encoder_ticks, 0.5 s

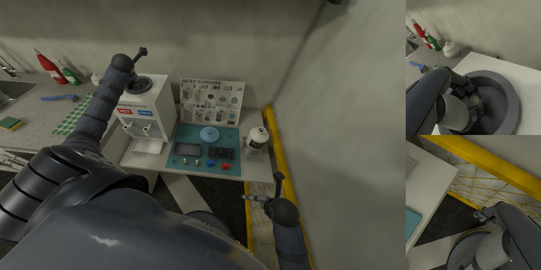R joints -14 14 -27 129 -2 -96 104, 325 -107 121, 6 59 -81, 36 -77 -53, 96, tips 15 -12 123, 21 106 124, 4 106 125, -13 107 122, -28 104 102. L joints 14 54 12 97 17 -90 73, 506 618 346, 31 3 -95, -19 -98 -9, 11, tips 16 -35 123, 24 -61 125, 5 -61 125, -10 -43 56, -22 -42 51. Torso joints 782. Base. Head 28 54. Camera 112 30 764, 52 28 -81, 47 -88 0
1884,2206,1744,3512,2026,954,3235,96,15,-12,123,21,106,124,4,106,125,-13,107,122,-28,104,102,2205,2658,2188,3153,2242,1026,2883,11,16,-35,123,24,-61,125,5,-61,125,-10,-43,56,-22,-42,51,782,0,0,2048,2367,2664

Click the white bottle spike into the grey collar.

1885,2205,1744,3513,2026,951,3235,96,15,-12,123,21,106,124,4,106,125,-13,107,122,-28,104,102,2221,2662,2181,3152,2251,1004,2875,0,18,-61,112,21,-46,120,5,-46,118,-11,-43,56,-21,-41,52,781,0,0,2048,2366,2663
